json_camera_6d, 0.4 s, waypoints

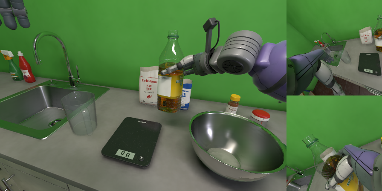R 93 -89 493, -81 21 55, 50 -26 83, 71, tips 13 -1 125, 21 85 125, 4 85 125, -12 85 122. L -161 -91 165, 0 89 45, 45 41 -79, 96, tips 15 12 123, 21 -106 124, 4 -106 125, -13 -107 122. Camera 1307, 0 -89 -46
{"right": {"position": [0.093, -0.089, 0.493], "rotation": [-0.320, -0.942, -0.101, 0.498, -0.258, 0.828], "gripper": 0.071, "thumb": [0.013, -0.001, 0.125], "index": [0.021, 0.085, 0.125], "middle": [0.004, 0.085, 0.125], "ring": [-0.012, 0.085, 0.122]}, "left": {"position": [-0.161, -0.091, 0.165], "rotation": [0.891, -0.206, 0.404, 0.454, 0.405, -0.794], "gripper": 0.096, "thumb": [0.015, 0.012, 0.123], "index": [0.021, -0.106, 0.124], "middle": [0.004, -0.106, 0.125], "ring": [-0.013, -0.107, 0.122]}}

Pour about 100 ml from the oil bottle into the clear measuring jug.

{"right": {"position": [-0.003, -0.082, 0.457], "rotation": [-0.328, -0.945, 0.013, 0.354, -0.110, 0.929], "gripper": 0.056, "thumb": [0.016, 0.017, 0.127], "index": [0.021, 0.067, 0.123], "middle": [0.005, 0.074, 0.124], "ring": [-0.012, 0.079, 0.122]}, "left": {"position": [-0.162, -0.091, 0.164], "rotation": [0.891, -0.207, 0.404, 0.454, 0.406, -0.793], "gripper": 0.096, "thumb": [0.015, 0.012, 0.123], "index": [0.021, -0.106, 0.124], "middle": [0.004, -0.106, 0.125], "ring": [-0.013, -0.107, 0.122]}}
